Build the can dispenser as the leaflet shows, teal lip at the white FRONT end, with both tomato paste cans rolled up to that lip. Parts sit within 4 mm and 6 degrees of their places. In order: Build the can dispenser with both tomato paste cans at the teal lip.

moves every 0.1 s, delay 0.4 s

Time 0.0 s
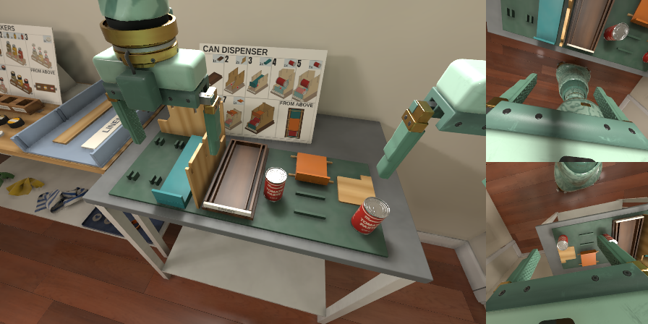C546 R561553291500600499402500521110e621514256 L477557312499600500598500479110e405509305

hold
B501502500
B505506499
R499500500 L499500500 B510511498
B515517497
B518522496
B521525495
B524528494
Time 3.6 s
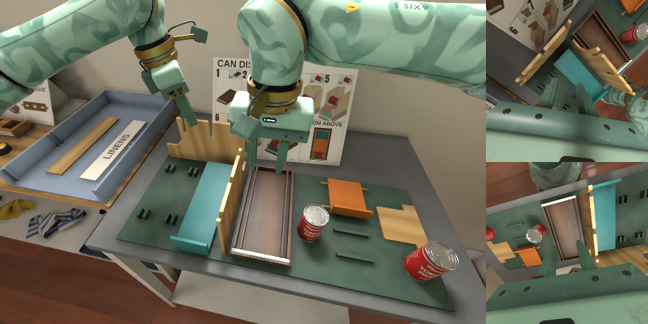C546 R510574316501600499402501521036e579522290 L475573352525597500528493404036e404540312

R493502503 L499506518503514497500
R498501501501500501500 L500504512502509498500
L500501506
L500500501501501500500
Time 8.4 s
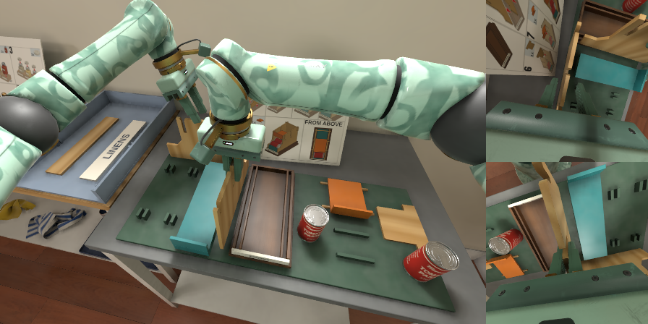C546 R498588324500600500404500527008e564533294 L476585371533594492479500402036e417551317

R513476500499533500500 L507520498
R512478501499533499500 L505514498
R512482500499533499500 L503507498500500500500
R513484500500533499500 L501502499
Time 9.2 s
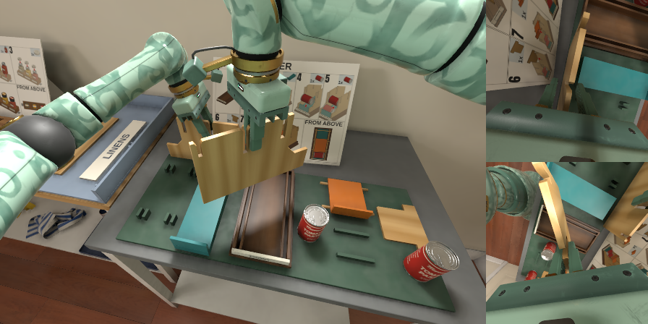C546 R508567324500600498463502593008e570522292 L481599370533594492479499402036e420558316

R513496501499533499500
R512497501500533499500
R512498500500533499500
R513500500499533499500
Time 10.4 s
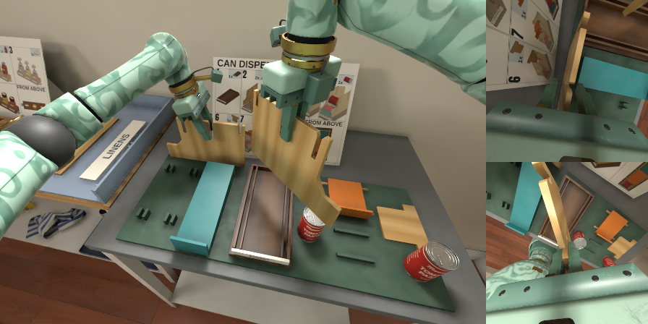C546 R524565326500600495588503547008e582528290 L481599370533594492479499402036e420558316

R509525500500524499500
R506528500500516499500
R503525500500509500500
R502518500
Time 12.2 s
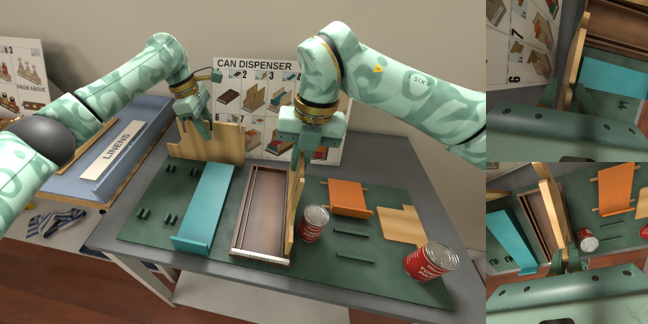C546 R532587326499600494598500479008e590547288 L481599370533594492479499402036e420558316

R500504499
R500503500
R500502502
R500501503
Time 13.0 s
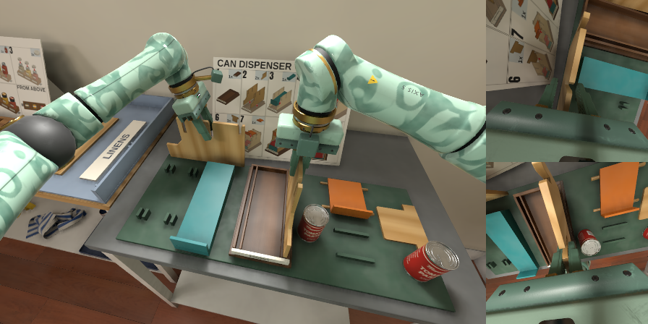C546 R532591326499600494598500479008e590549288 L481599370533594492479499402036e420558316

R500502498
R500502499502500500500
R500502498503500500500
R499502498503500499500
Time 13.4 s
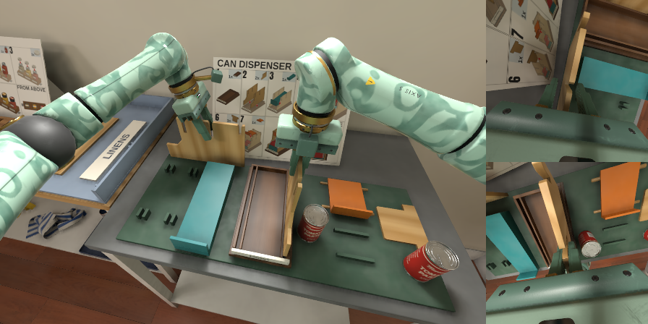C546 R532592327499600495598500479008e590550288 L481599370533594492479499402036e420558316

R499503497503500499500
R499504498
R500503498e503498499
R500502499e502496500
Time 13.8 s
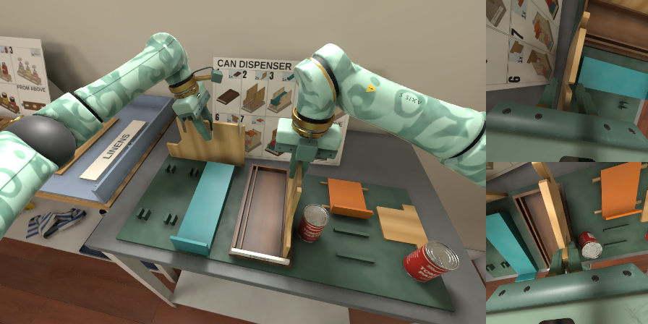C546 R532594326499600498598500479008e591551287 L481599370533594492479499402036e420558316

R500502499e502499499
R500502499e500501500
hold
R500499499
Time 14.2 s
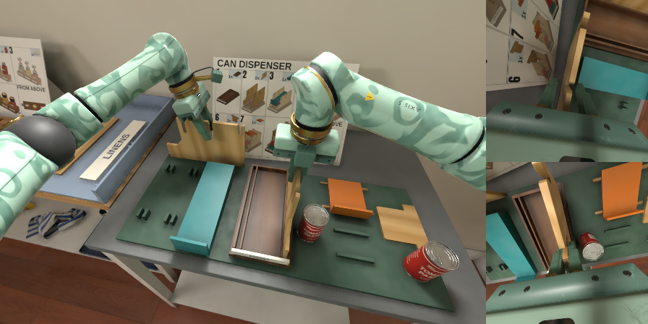C546 R532595325500600500598500479008e592551287 L481599370533594492479499402036e420558316

hold
hold
hold
hold
hold
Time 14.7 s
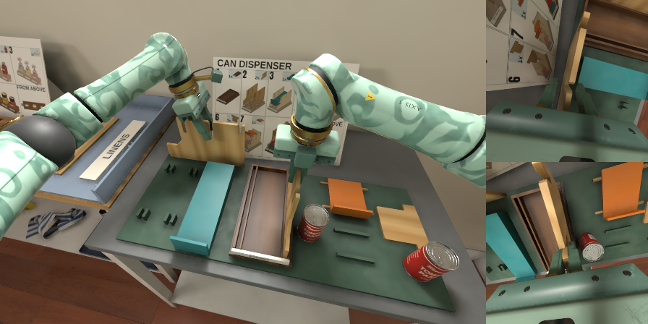C546 R532596325500600500598500479008e592551287 L481599370533594492478499402036e420558316

R500499499500500500515 L500499499500500500464
hold
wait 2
R500500500
hold
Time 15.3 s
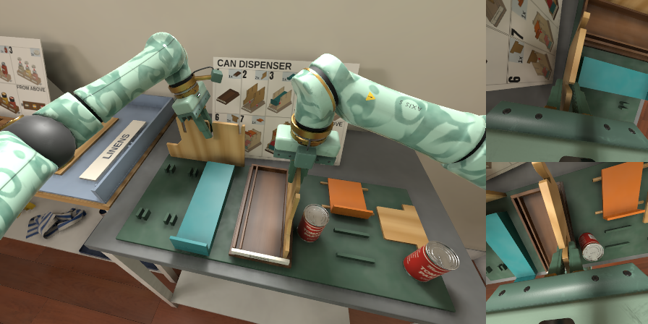C546 R532596325500600500598500479022e592551287 L481598370533594492479499402008e420558316

hold
R500498499500500500507 L500498499
R500488499 L500489499
R500476499 L501478499
R501463498 L504470498500497501500
R505456497 L509467495500492502500
R518459495 L518470491499484503500
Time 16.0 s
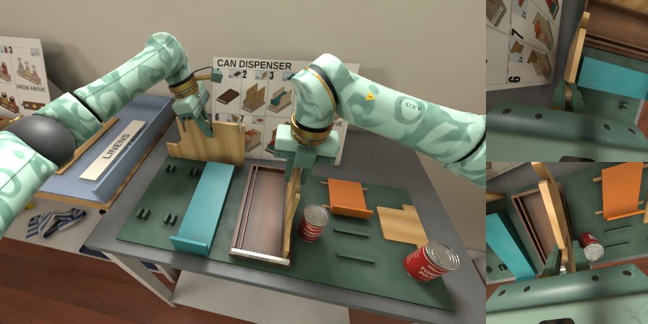C546 R532596325500600500598500479027e592551287 L481598370533594492479499402008e420558316

R533467492 L525477486499478505500
R546474490 L529481483499475506500
R553477489 L529482481499473505500
R548481489 L526484480499473504500
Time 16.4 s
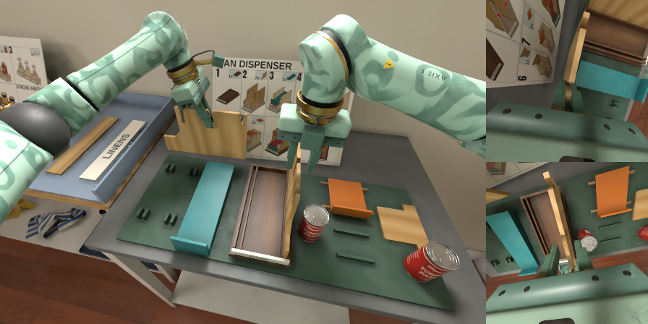C546 R533582325500600500598500479030e593541287 L483588369532594494484499401008e420552317

R539484491 L524486479499472503500
R528489494e517494484 L521489477500472502500
R518493496e510497490 L519491476501472501500
R509496497e505499495 L516493475501471501500
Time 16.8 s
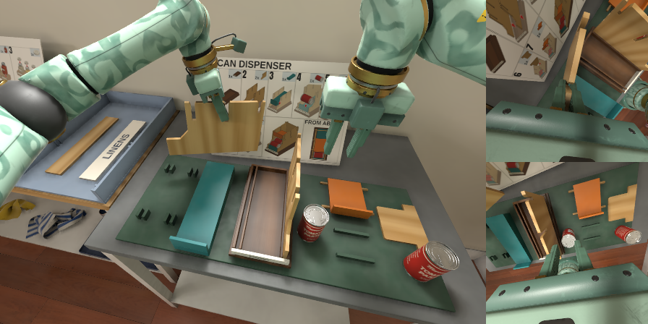C546 R550570321500600500598500479030e605533279 L494580362525597503520498402008e423545319

L514495475501471501500
L511498475502471500500
L508500475502472499500
L505503474502472498500
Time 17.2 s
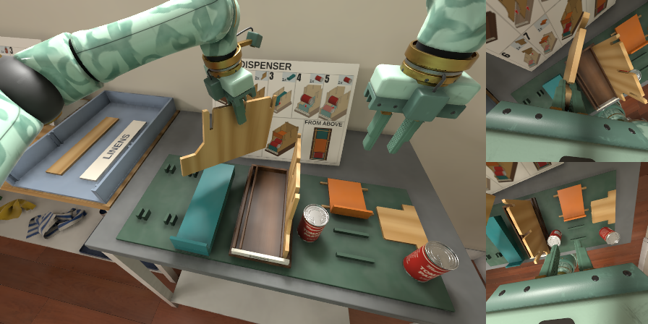C546 R562565318500600500598500479030e614531272 L503576353519597513557500418008e426537320

L503506476502474498500
L502515481502479498500
L501521488502486499500
L500521494e503513503
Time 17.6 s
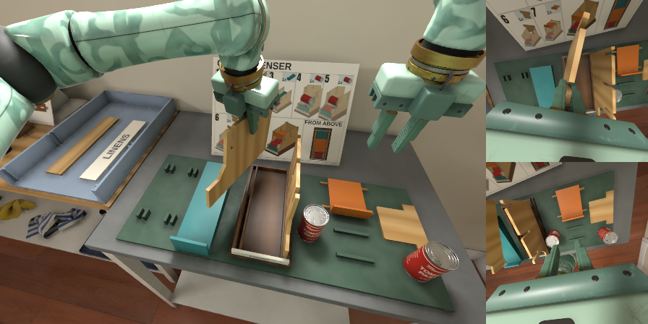C546 R563565318500600500598500479030e614530271 L507575342511597522586502449008e430528319

L500515498e502514503
L500507499499500500500e499506501
L500501499
hold
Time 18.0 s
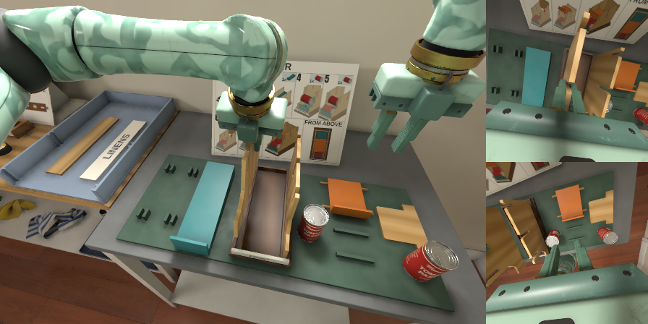C546 R563565318500600500598500479030e614530272 L508581334506596528597500477008e432525319

hold
R500500500
hold
hold
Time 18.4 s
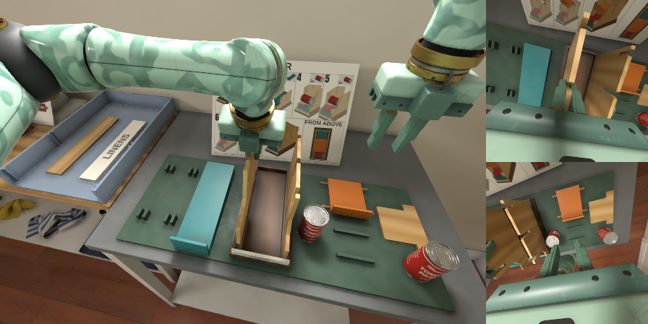C546 R563565318500600500598500479030e614530271 L508585334506596527598500479008e433528320

hold
hold
L499500500
L498502500
L497504500500499499500
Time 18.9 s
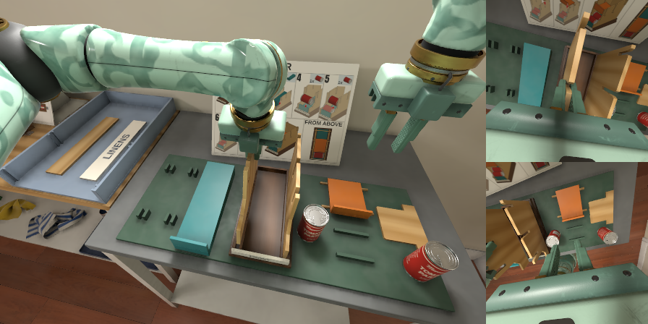C546 R563565318500600500598500479030e614530271 L508585334506596527598500479008e433528320

L497504499
L497504499500499500500
L497504500
L498504500
L499504499
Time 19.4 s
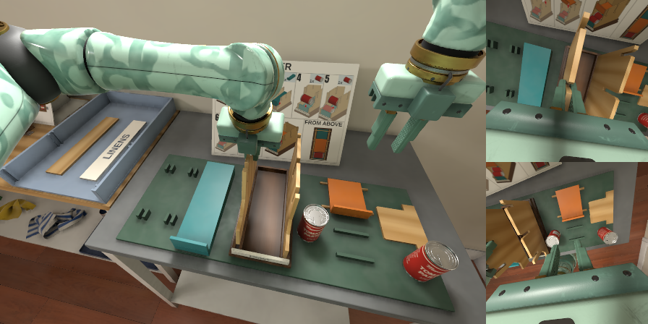C546 R563565318500600500598500479030e614530271 L508587334506596528598499479008e432529320

L499504499
L499504499
L500505500
L500499500
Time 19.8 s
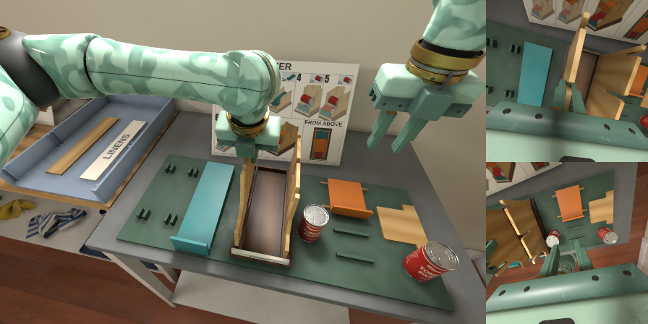C546 R563565318500600500598500479030e614530271 L507589334506596528598500480008e431530320

hold
L500498499499500500500
hold
hold
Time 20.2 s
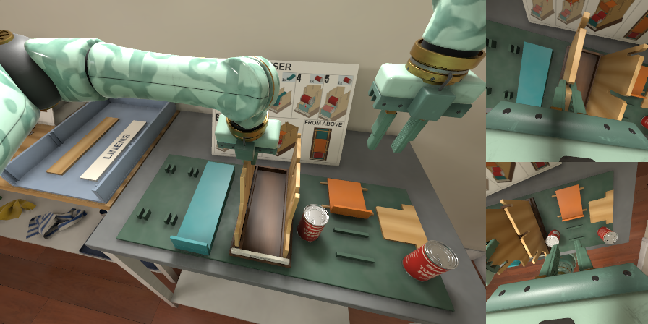C546 R563565318500600500598500479030e614531272 L507590335506595529598500480008e431531320

hold
L500494500
L500489500
L501488499500501500500
L502491497
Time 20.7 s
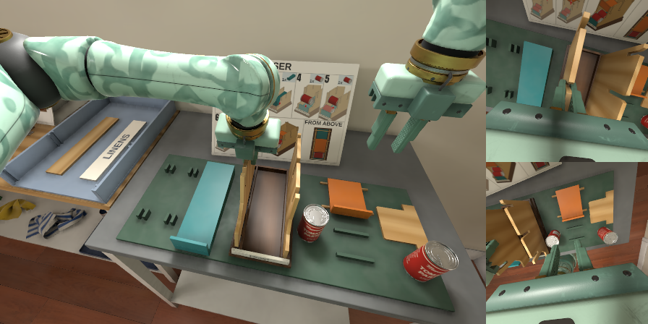C546 R563565318500600500598500479030e614530271 L507590334506596528598500480008e431531320

L502495498500501500500
hold
hold
hold
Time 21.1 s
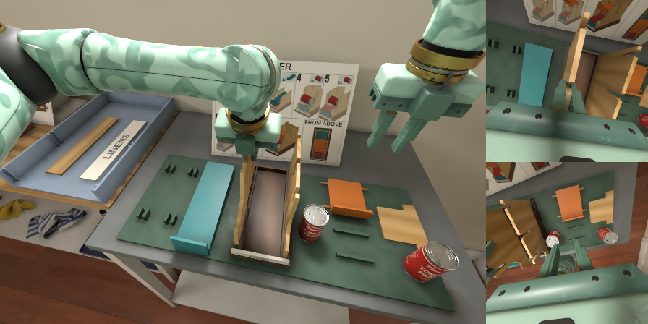C546 R563565318500600500598500479030e614530271 L507587334506596528598500479008e431529320

hold
L500500499
L500502498
L500504498499501500500
L500505498
L499505498
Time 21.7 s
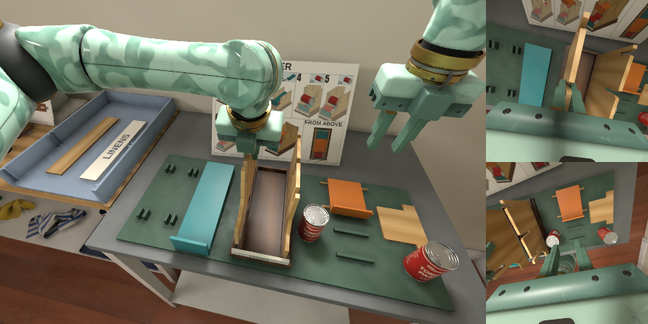C546 R563565318500600500598500479030e614530271 L507586334506596528598500478008e431528320

L499504498
L500504499
L500504500
L500504500
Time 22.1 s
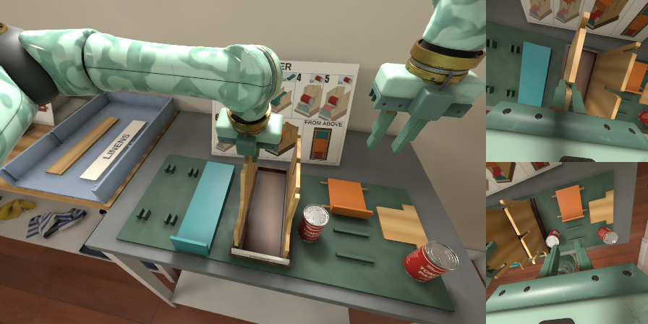C546 R563565318500600500598500479030e614530271 L507587333507596527597499478008e431530320

L500504499
L501504499
L501503502
L501501504
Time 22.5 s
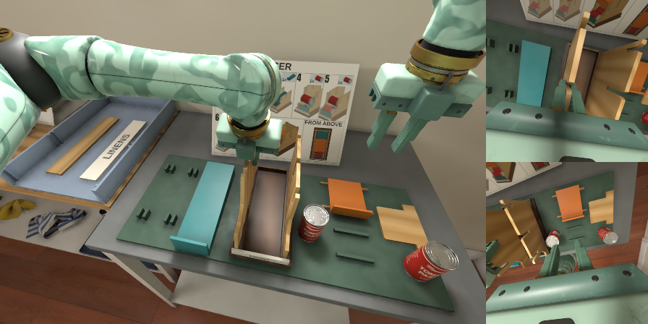C546 R563565318500600500598500479030e614530271 L507590333507596527597500478008e431531320

L501501505
L501501504
L501501501501500499500
L500501499502500499500
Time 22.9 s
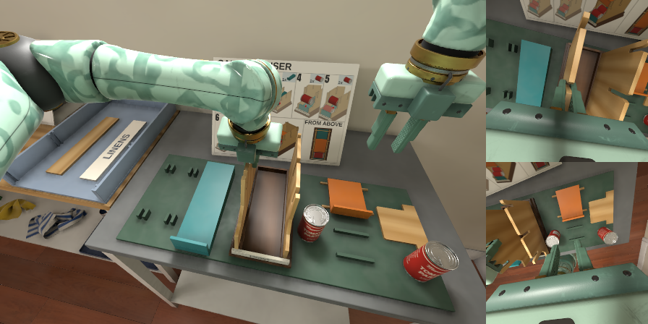C546 R563565318500600500598500479030e614530271 L507592334506596527598500478008e432532320

L500502498
L500503498502501499500
L500503498502501499500
L500502497502500499500
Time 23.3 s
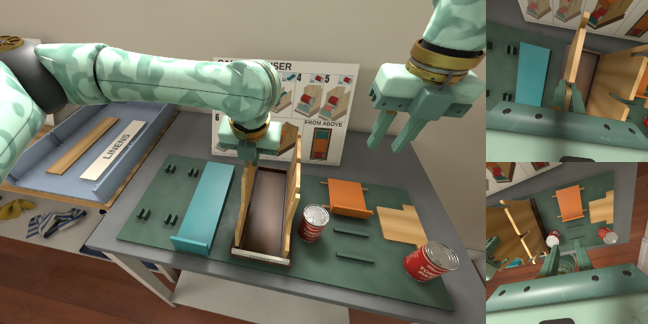C546 R563565318500600500598500479030e614530271 L508592335506596527598500478008e432533320

L500502497502500499500
L500503497502501499500
L500503497
L500504498
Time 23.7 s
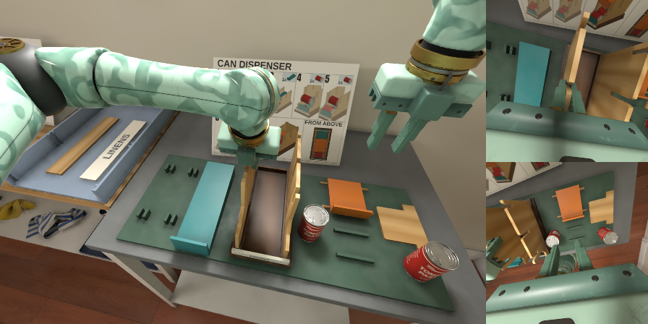C546 R563565318500600500598500479030e614531271 L508594334507595530598500478008e431534320

L500504499500500500500
L501503499
L500499500
L500498500
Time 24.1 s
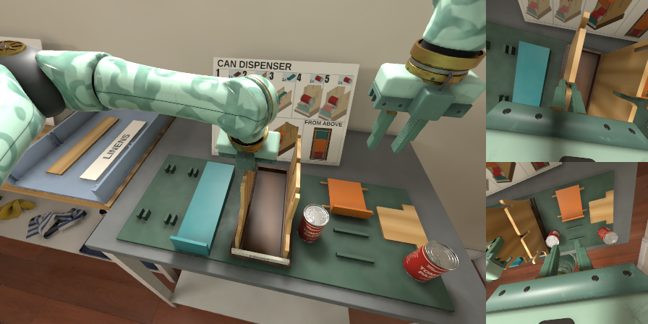C546 R563565318500600500598500479030e614531271 L507595334508594532598500478008e431535320

hold
L500499499
hold
hold
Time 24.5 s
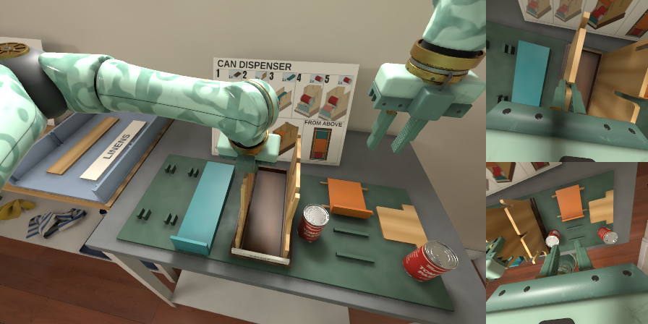C546 R563565318500600500598500479030e614531272 L507596334507594533598500478008e431535321

L500499499500500500515
hold
hold
L500500500
hold
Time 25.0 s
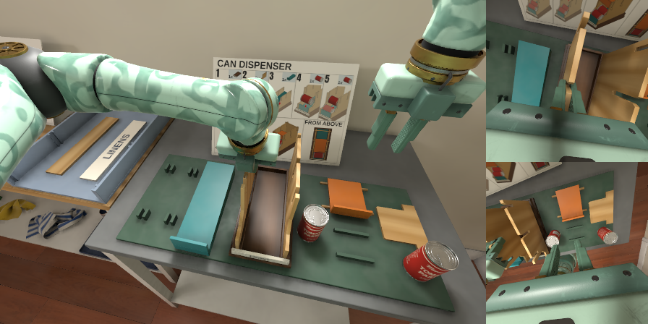C546 R563565318500600500598500479030e614530271 L507596333508594532598500478008e431535320

hold
hold
hold
L499490495500500500513
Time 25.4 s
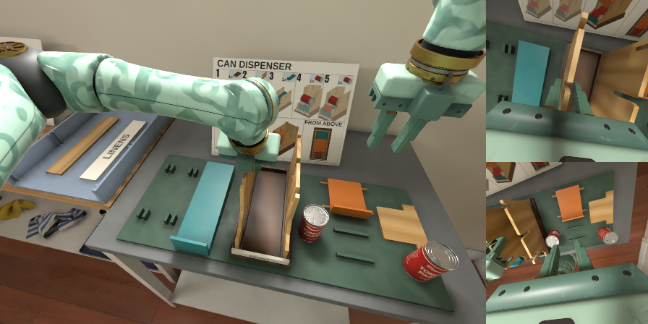C546 R563565318500600500598500479030e614531271 L507596333507594532598500478023e431535320

R499500499 L498478491
R492501494500497500500 L497466488
R483503487500492500500 L495460487501499499500
R471507479500487500500 L487463492500500495500
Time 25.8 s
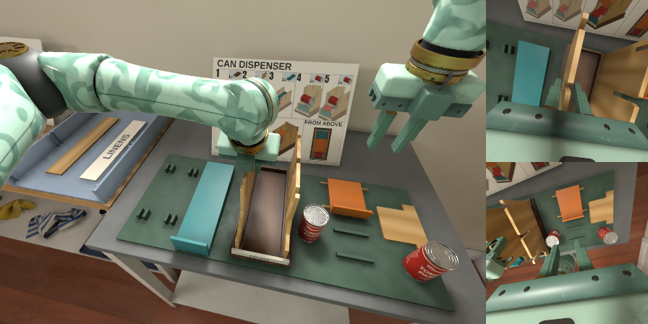C546 R563565318500600500598500479030e614531271 L507596334508594532598500478023e431535320

R460510473500482500500 L477470499500502490500
R450513470500478500500 L464476509500504485500
R446515469500476500500 L454479515501504482500
R444517469500475500500 L448479519505502482500
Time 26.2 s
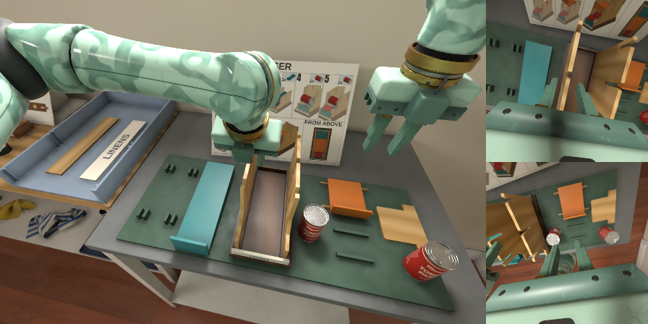C546 R560566316500600500599500484030e613531272 L506583329508594533598499478036e429525319

R443519472500474500500 L446478520508500484500
R443522476499472501500e452516525 L445477521512497489500
R442524480499471501500 L443477522515495494500
R441527485500471501500 L441477523517493500500
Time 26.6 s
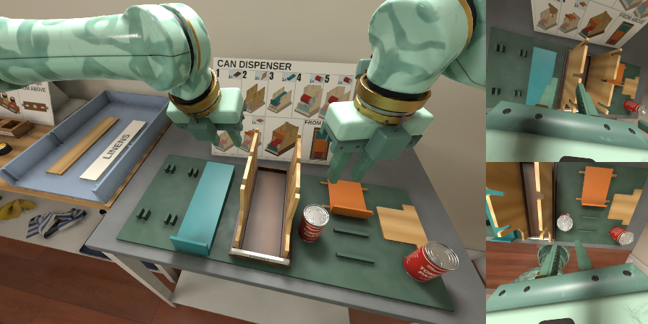C546 R541571304501600500599499514030e606534279 L493572332528590532595480474036e405529311

R441528490500471500500 L441477522519492505500
R442531496500470501500 L444479520519492509500
R444532501500471501500 L450481518517493511500
R449532506500473501500 L459484516515495512500
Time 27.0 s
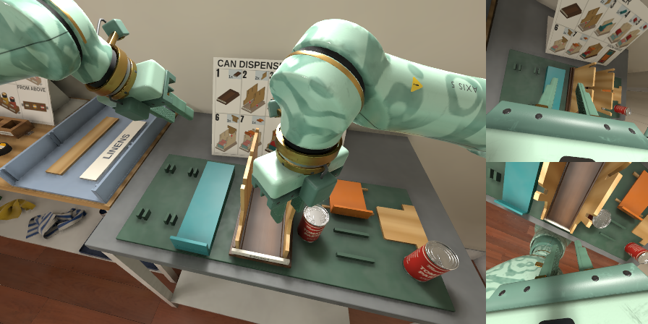C546 R517580295501600500586500551030e587540290 L470563342542578547591468472036e380536292

R454529509501475501500e457513498 L467487512512496511500
R463525510501479501500 L478491508508497508500
R471520509501484501500 L486494505506497505500
R480514507501489501500 L493497502
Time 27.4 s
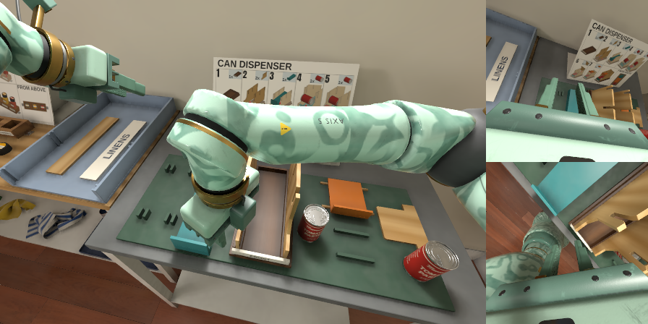C546 R493593293501600499557500582030e564544295 L447554351529566570596484475036e371537277

R487509505501493501500
R494505503
R498501502500499501500
hold
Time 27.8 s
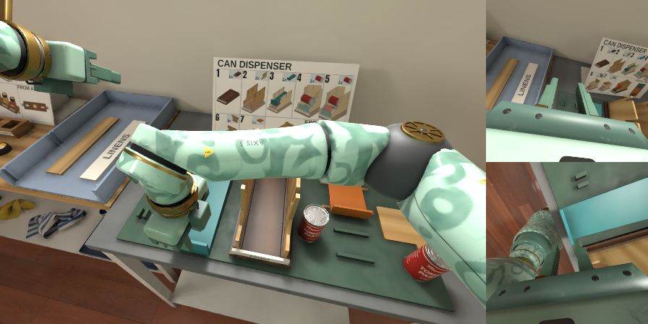C546 R476604296501600499529500596030e548548294 L436550356518558579598499479036e369538272

hold
R500500499
hold
hold
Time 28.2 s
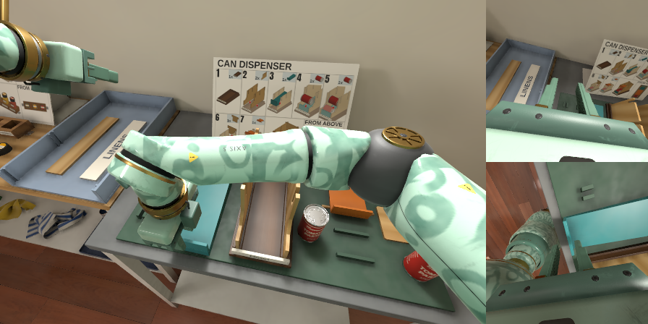C546 R473606298500600500523500597030e544549293 L435550356517557580598500479036e369538272

hold
R501507501
R502514502
R502516503
R502514502
R501516501
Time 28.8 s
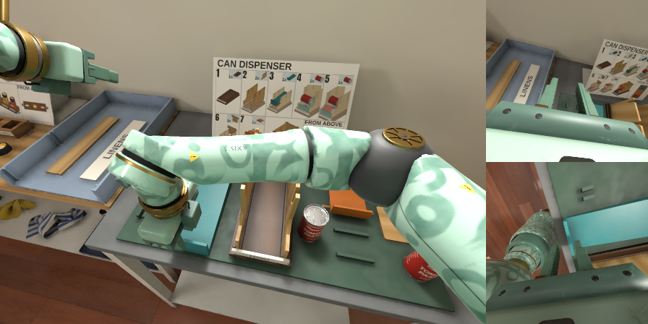C546 R473606298500600500523500597030e545549293 L435550356517557580598500479036e369538272

R500519500
R500519500
R500515500
R500509500
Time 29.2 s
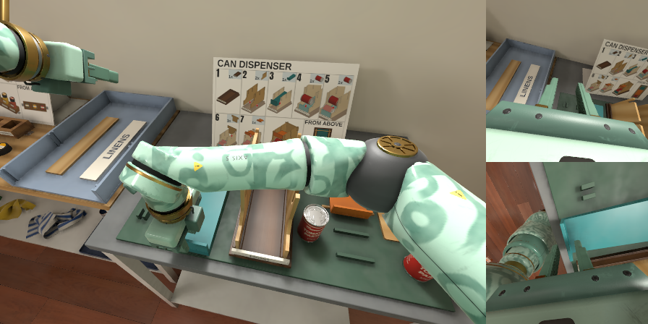C546 R473613299500600500523500597030e545552293 L435550356517557580598500479036e369538272

hold
hold
hold
R500499499500500500470
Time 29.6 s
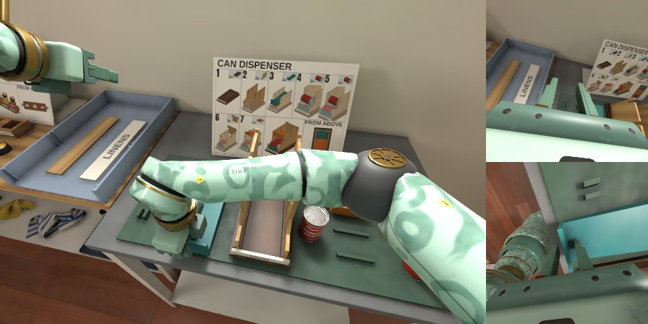C546 R473620299500600499523501597030e545557292 L435550356517557580598500479036e369538272

hold
hold
hold
hold
hold
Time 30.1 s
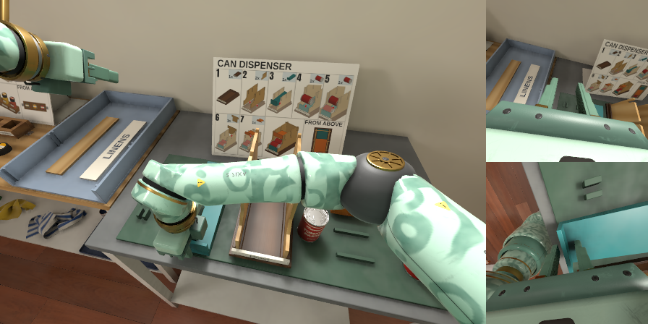C546 R473621299500600500523500597019e545557292 L435550356517557580598500479036e369538272

R501489500
R502476500
R505460500501500500500e507478505
R509447498e510472505
R513439498502499500500e513464505
R515437498
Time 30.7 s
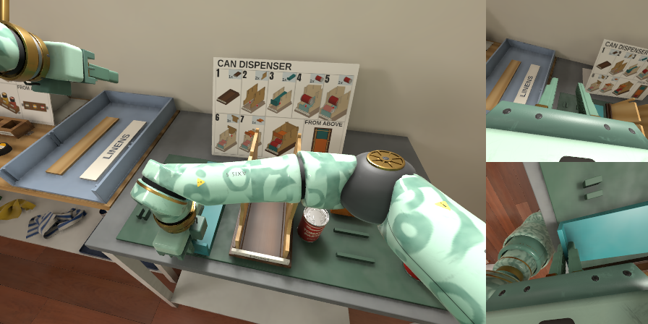C546 R473620299500600499523501597007e545556292 L435550356517557580598500479036e369538272

R517437498
R519436498501499499500
R522437498
R525440497
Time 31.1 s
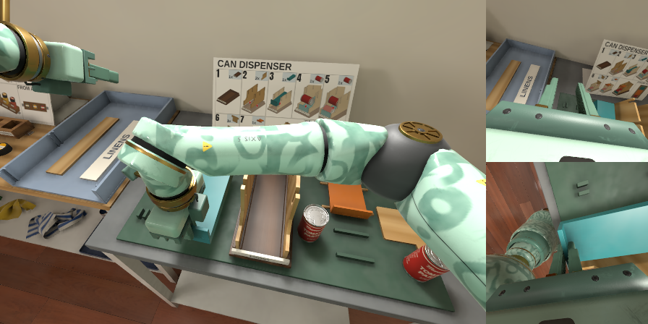C546 R477600299499600499523501597007e549545294 L436550356517557580598500479036e369538272

R530446497e526468493
R534453498
R535470498
R535489498501499499500
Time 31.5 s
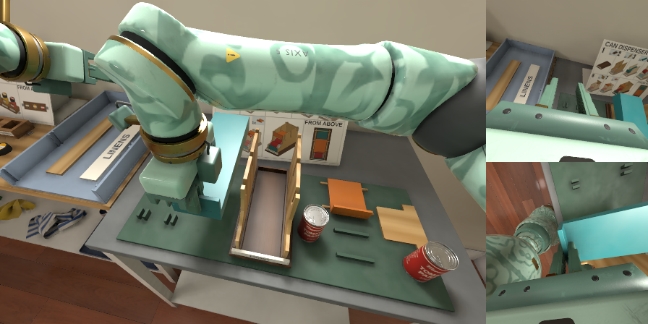C546 R485574298499600500522501598007e556528294 L435550356517557580598500479036e369538272

R534514498
R532532499
R525539499
R517536499
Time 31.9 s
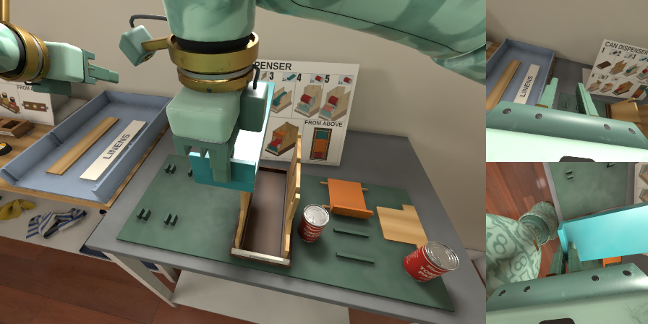C546 R498555297499600500522500598007e568517291 L435550356517557580598500479036e368538272

R508527499
R503517500
R500508500
hold
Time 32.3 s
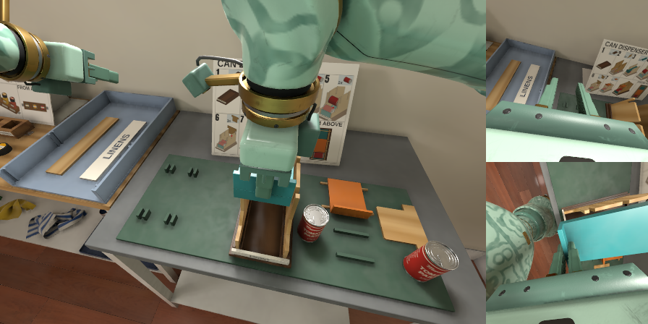C546 R510566296499600499521501598007e581524290 L435550356517557580598500479036e368538272

hold
R500498500502500500500
hold
hold
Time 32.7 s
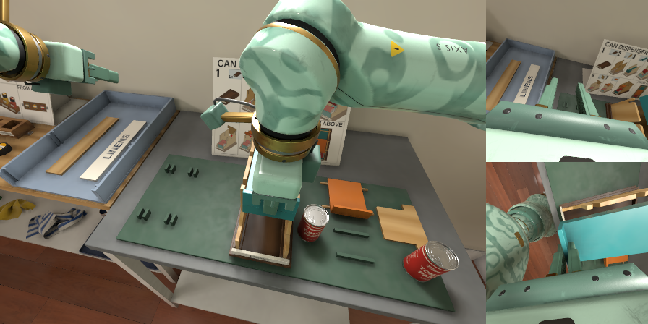C546 R513575295500600499521501598007e584530290 L435550356517557580598500479036e368538272

R500503499503500500500
R499508498505500499500e499509502
R499514499e499512502
R499520500503500499500e500513502
R500530501503500500500e501517501
